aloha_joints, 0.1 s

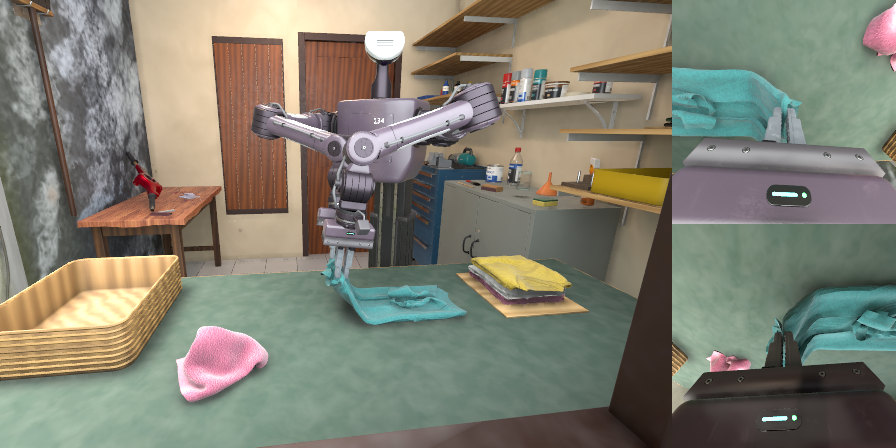R joints 94 4 -104 94 -72 -13 140, 464 66 130, 28 5 -96, -61 78 -13, 3. L joints 101 30 -116 83 -62 15 4, 558 141 131, 3 -14 -99, 63 -77 13, 7. Torso joints 760. Base. Camera 1202 509 453, -83 -49 -27, -51 86 0
[1.762, 0.522, -2.033, 1.451, -1.086, 0.264, 0.067, 0.07, 1.639, 0.072, -1.821, 1.634, -1.263, -0.234, 2.445, 0.03, 0.760, 0.000, 0.000, 0.000]

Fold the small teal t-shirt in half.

[1.764, 0.534, -2.030, 1.461, -1.084, 0.263, 0.067, 0.07, 1.642, 0.071, -1.819, 1.642, -1.267, -0.239, 2.453, 0.02, 0.760, 0.000, 0.000, 0.001]
